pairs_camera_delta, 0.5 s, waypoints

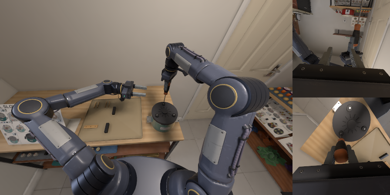R 132 -68 623, -1 67 74, -59 60 -55, 28. L -11 -37 581, 99 12 -4, 11 -73 67, 48. Base. Camera 1592, 0 -68 -74

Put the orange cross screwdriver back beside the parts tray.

R: position x=+1 y=-13 z=-18 rotation rx=+0.2 ry=-4.4 rz=-4.7 grip=-10 | L: position x=+1 y=+0 z=+0 rotation rx=+0.1 ry=+0.0 rz=-0.1 | base forward=+0 left=+0 turn_left=+0.0
